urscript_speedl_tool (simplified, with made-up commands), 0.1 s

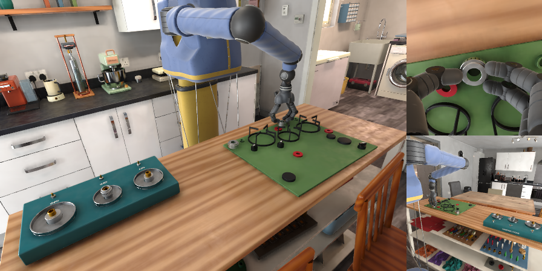R 411 552 1162, -1 100 0, 95 1 31, 30, tips 0 -28 159, 15 24 160, -15 24 160. Base. Camera 584, -3 47 88, 100 7 0

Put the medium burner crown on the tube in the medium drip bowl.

speedl(in_tool([0.000, 0.000, 0.000, 0.00, 0.00, 0.00]), a=5)
rq_move(209)
set_thumb([0.000, -0.022, 0.000])
set_index([0.000, -0.015, 0.000])
set_middle([0.000, 0.014, -0.004])
set_base([0.000, 0.000, 0.00])
